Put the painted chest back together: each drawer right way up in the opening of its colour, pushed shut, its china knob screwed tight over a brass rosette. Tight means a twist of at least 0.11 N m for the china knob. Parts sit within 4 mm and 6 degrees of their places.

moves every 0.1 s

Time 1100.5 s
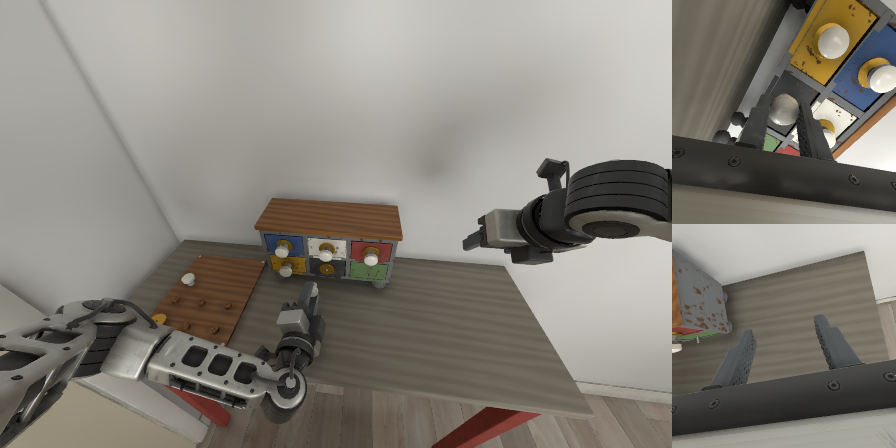C538 R574577326507583556599500489062e624515250 L490617332512513599471405516028e417582286

L526491515512500492500e527511505
L512496514505500497500
L504498508502500499500
L501500502
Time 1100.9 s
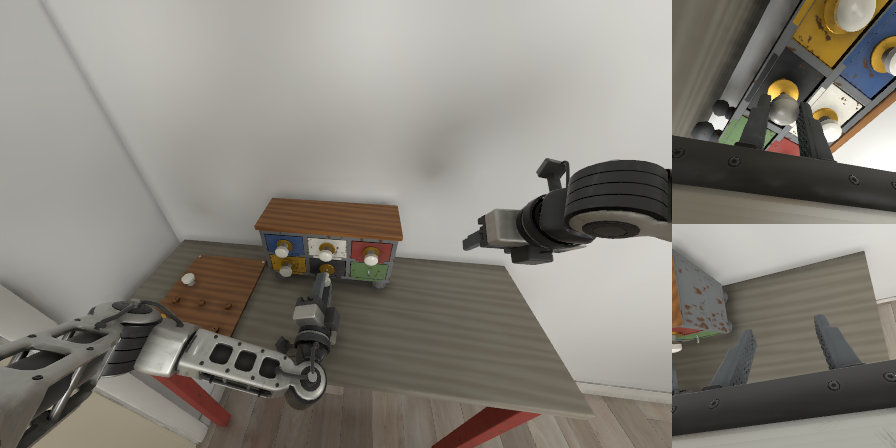C538 R574577326507583556599500489062e624515250 L497614337511500599464407504028e425585288

hold
hold
L500500501
L500500502
L500500504
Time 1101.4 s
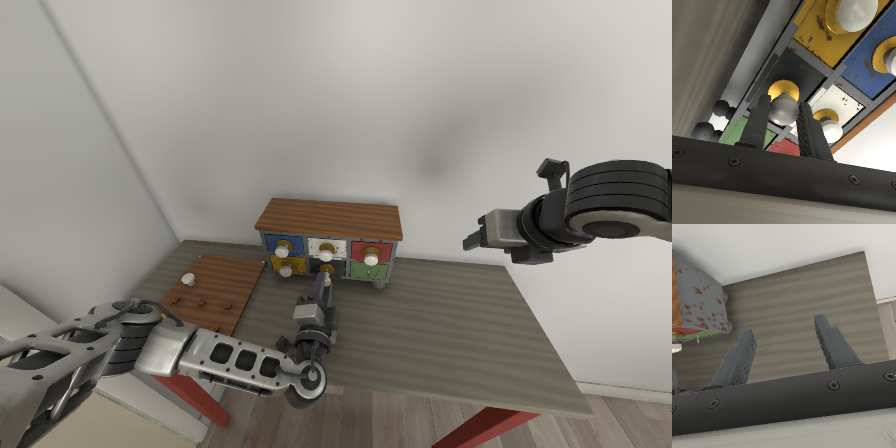C538 R574577326507583556599500489062e624515250 L497614337511500599464407504028e425585288

L500500505
L501499506
L501499506
L501500506
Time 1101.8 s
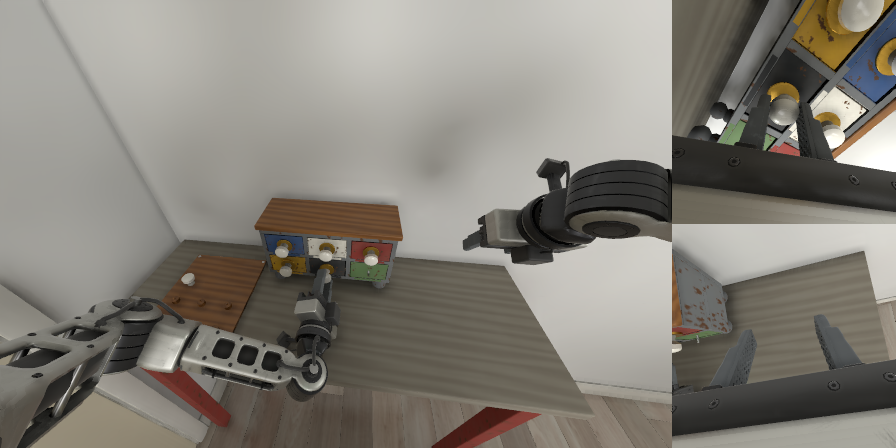C538 R574577326507583556599500489062e624515250 L497614340511500599464407504028e425584289

L501500505
L500500503
hold
hold
hold
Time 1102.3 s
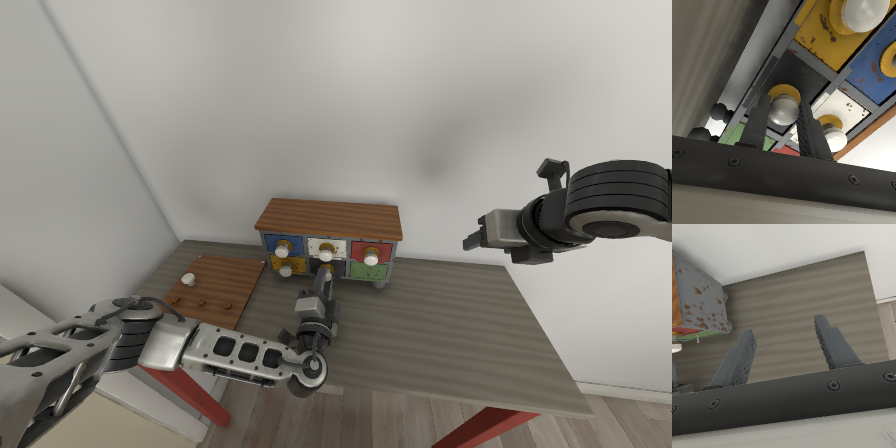C538 R574577326507583556599500489062e624515250 L498614341512500599464407504028e426584289

L500500501503500523500
L500500501506500546500e506489513
L500500501507500556500
L500500501507500557500e508486515
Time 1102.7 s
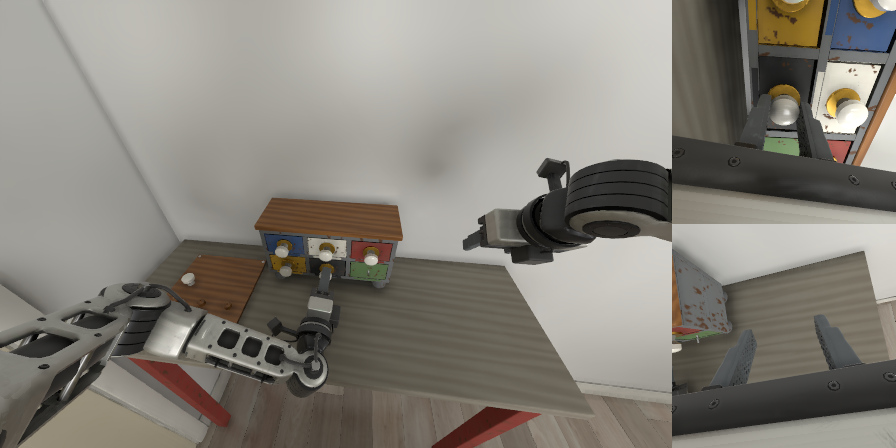C538 R574577326507583556599500489062e624515250 L498614341512500599527404497028e428581293

L500500501507500556500
L500500501507500556500e510485514
L500500501507500556500
L500500501506500557500e506492507
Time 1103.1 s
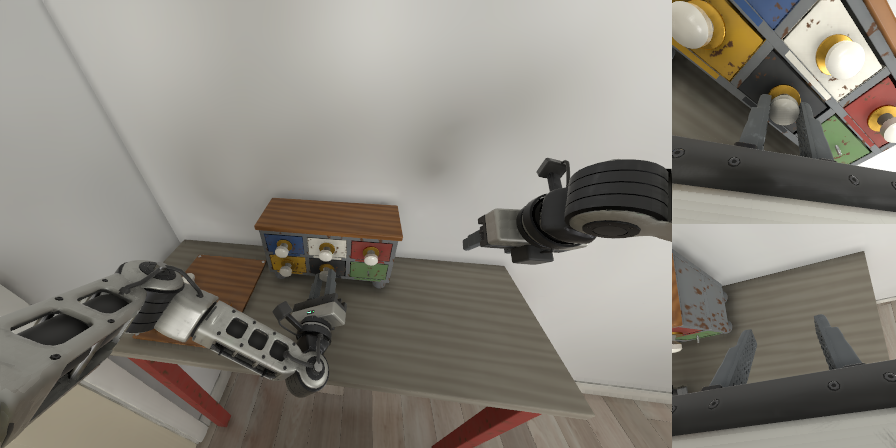C538 R574577326507583556599500489062e624515250 L498614341511500599589456490028e432575299

L500500501506500557500e500498501
L500500501507500556500e499500500
L500500501507500556500e499500500
L500500501506500556500e500498501
